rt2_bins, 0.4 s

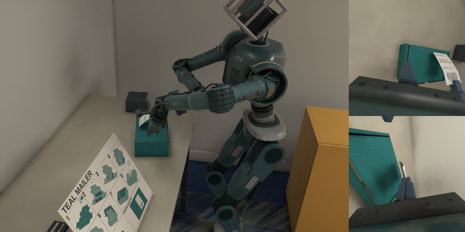R 456 0 171, 91 -4 -42, 42 0 91, 0. L 505 153 139, 29 -35 -89, -13 -93 33, 0. Base. Camera 528 1494 986, -9 -87 -49, -100 8 3

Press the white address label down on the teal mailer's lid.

0 125 136 127 128 128 128 255 128 128 128 128 128 128 254 128 128 128
